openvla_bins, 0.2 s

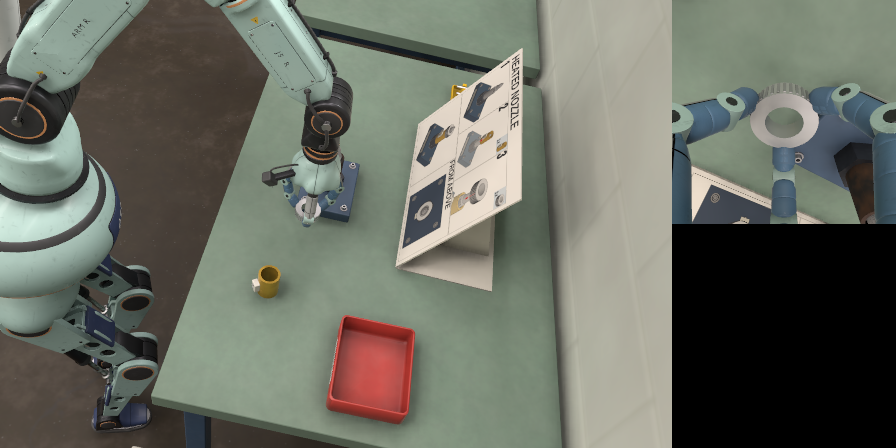R -51 -28 1217, -16 61 77, 5 -78 63, 40, tips 0 -28 146, 24 13 146, -24 14 146. Base. Camera 1018, 15 -61 -78

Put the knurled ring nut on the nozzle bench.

123 145 146 116 174 187 45 128 128 128 128 128 128 128 128 128 128 128 128
